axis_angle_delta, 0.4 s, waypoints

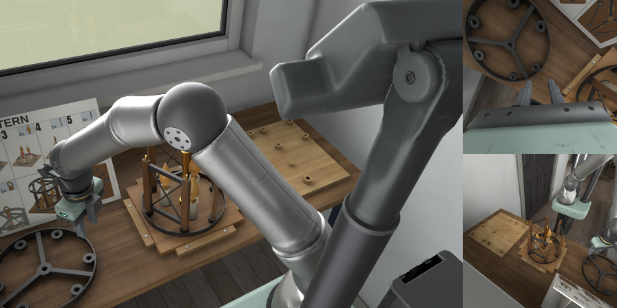R 465 324 898, 1 -2 -100, 62 -79 2, 34. Camera -203 416 1719, 60 -44 -67, -51 -85 10

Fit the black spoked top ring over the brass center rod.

position: -0.1 9.2 -8.9; rotation: 0.04 0.04 1.00 17.2
